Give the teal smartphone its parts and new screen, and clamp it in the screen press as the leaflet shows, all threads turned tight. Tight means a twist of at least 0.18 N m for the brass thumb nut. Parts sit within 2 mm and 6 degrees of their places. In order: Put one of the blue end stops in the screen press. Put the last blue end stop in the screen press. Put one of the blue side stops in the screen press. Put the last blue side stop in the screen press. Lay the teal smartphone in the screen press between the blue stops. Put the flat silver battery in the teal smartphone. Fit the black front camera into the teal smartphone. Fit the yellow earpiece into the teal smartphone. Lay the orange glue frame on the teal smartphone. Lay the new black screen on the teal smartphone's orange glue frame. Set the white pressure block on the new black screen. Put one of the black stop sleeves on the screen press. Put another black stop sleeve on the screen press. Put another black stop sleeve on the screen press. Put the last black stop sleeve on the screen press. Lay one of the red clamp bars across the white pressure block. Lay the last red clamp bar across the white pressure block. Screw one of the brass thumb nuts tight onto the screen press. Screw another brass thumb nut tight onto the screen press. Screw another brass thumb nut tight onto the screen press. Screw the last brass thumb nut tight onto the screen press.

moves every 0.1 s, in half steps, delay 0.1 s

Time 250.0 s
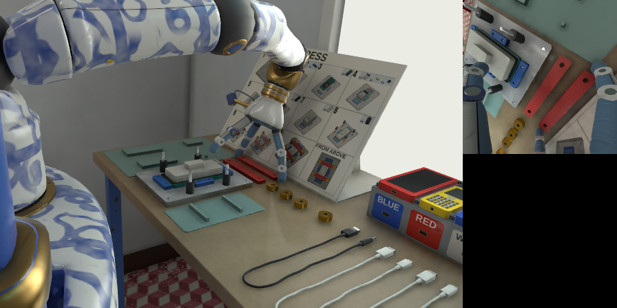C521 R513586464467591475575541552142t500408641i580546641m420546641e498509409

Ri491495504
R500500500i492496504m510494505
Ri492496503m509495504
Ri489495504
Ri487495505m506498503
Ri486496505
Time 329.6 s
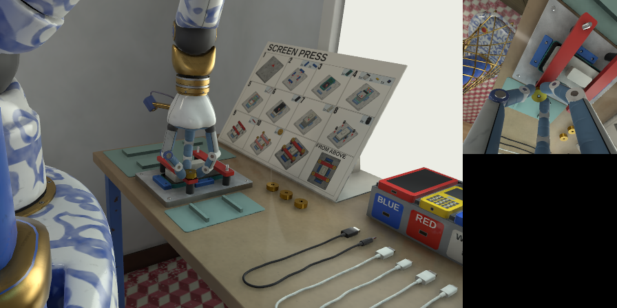C521 R485578428500600501581500559017t500483646i514501645m491515645e496463366

Rt501528482i465499478
R501496498500502500500t502528482i464500478m519460471
R501496498500506500500t502528482i464501478m519459471
R501498496500512500500t502529482i464502479
R503498495500518500500t502529482
R503498495500520500500t502530481
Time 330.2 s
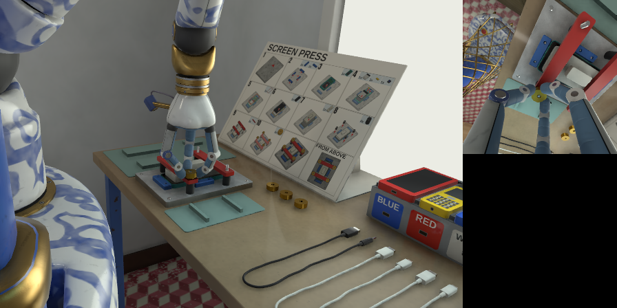C521 R485578429500600501583500556017t500484646i514502645m491516645e496463366

R503498497500518500500t502529481i464503478
R503498497500516500500t502529482i463504478
R503498497500516500500t502529481i462504477
R503498497500514500500t502528482i461505477
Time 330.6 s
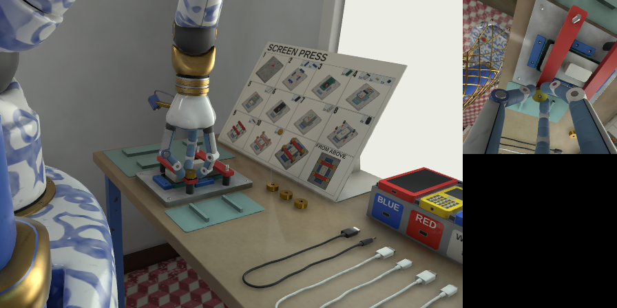C521 R485578428500600501589500545017t500484646i515501645m490516645e495462367

R504498499500512500500t502528482e501500496
R504498499500510500500t502528482
R504498499500510500500t502528482i461506476
R504498499500510500500t502528482
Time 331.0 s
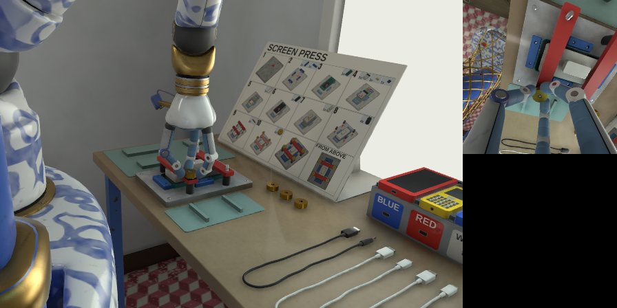C521 R485578428500600501592500538017t500484646i515501645m491516645e494462367

R504498499500510500500t502528482i460506476
R504498499502508499500t503528482
Rt503527482
R504498499500504500500t503527482
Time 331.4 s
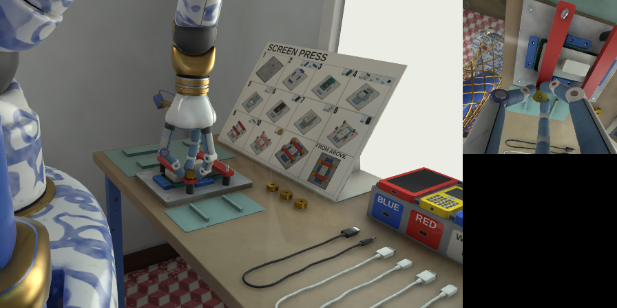C521 R485578428500600501594500533017t500484646i515500645m491516645e494461367

Rt503527483
Rt503527483
Rt502521488i467499480m522466475
Rt501508497i490498496m509490495
Rt500499500i500501500m500501500
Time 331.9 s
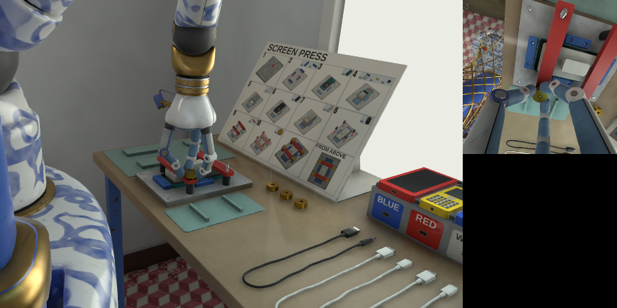C521 R485578428500600501595500533017t500484646i515499645m491516645e494461367

Ri500502500m498500500
R502498499t500499499i500503500m496500500
Rt500499499i500503500
Rt500495500i504507500m493501501
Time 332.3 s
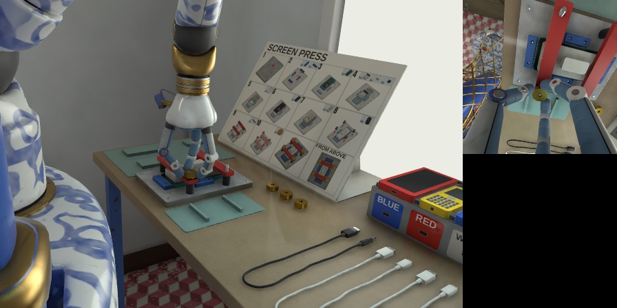C521 R486578428500600501595500532023t500481646i519499645m490518645e494461367

Rt500493500i505511500m492499501
Ri505512501m492497501
Rt500498501i502508501m494496501
Ri500503501
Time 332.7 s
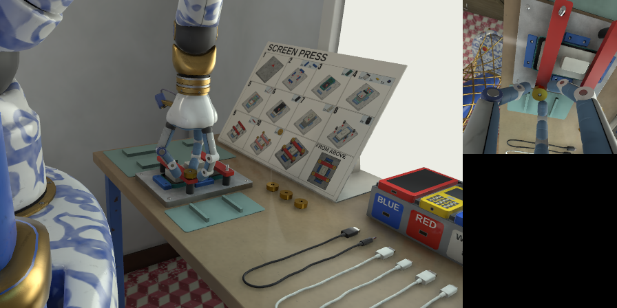C521 R486578428500600501595500532035t500474646i523511646m481515646e494461366

Rm498498500
hold
Ri499500500
Rm499500500
R500496500
R502480499
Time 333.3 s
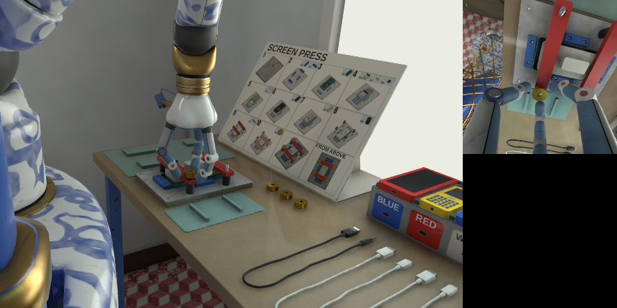C521 R486578428500600501595500532035t500475647i522513646m478513646e494461366

R508464500500496500500
R537466499500474500500
R566478499500450500500
R582498496500430500500
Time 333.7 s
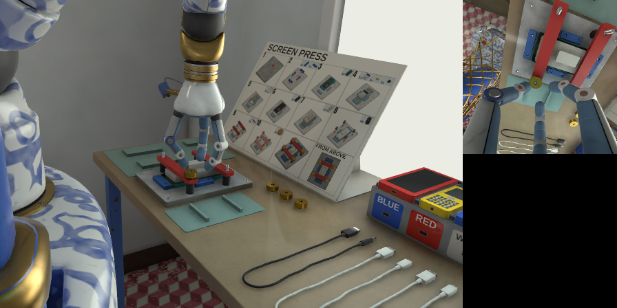C521 R491572428500600501590500544035t500475647i522513646m478513646e493460362

R582514496499416498500
R578520495499410498500
R572518497499408498500
R570518495499408498500
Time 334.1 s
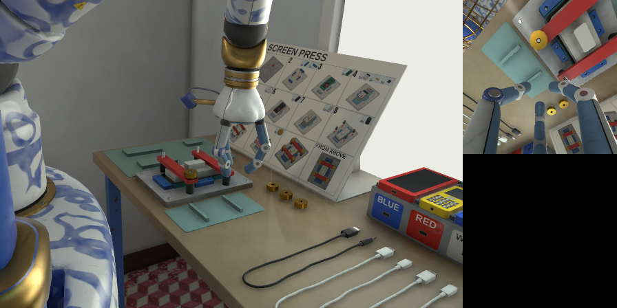C521 R508574427499600501548499588035t500475647i522513646m478513646e502471355

R570518497499408498500
R574518496499408498500
R579520497499410498500
R582522496499418498500
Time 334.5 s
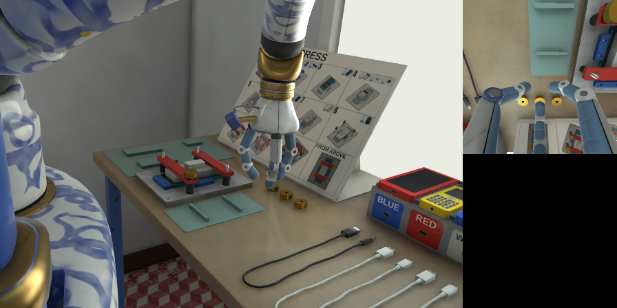C521 R524578426500600500482500598035t500475647i522513646m478513646e509483352

R580524496499428498500
R558526497499454498500e512530511
R529528499499480498500e503506516
R509518501e500496513
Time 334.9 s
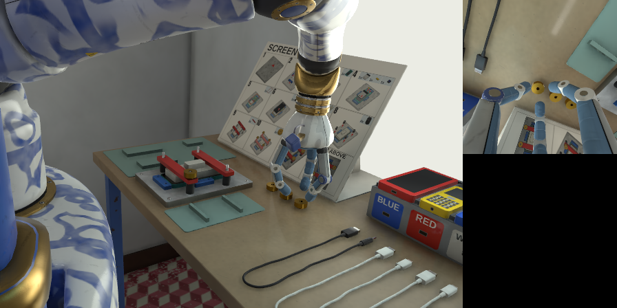C521 R538584425500600500442500582035t500475647i522513646m478513646e513493352

Re499498504
hold
hold
hold
hold
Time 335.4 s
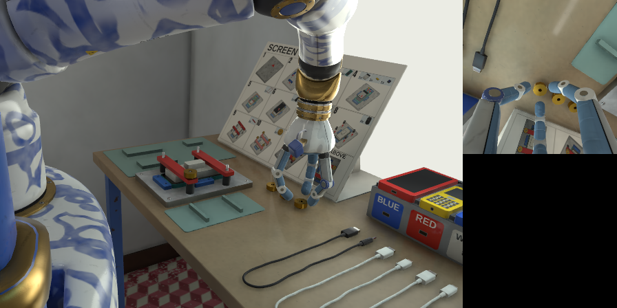C521 R539585425501600500442501581035t500475647i522513646m478513646e513493354

hold
R500508500
R501516502
R501518502
R498516501
hold
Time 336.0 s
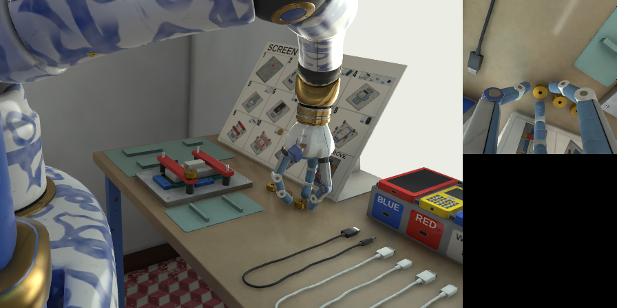C521 R539588425500600500442501581035t500475647i522513646m478513646e513494355

R500502500
hold
hold
Rt500504500i498499500m502499500
Rt500506500i496498500m504498500
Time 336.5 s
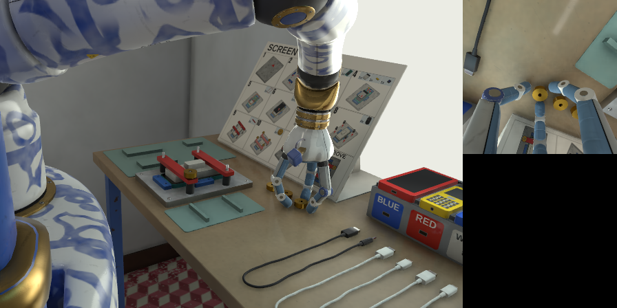C521 R539589425501600500442501581035t500475647i522513646m478513646e513495355

Rt500506500i496498500
Rt500506500i496498500m504497500
Rt500506500i496498500m504497500
Rt500506500i496498500m504497500
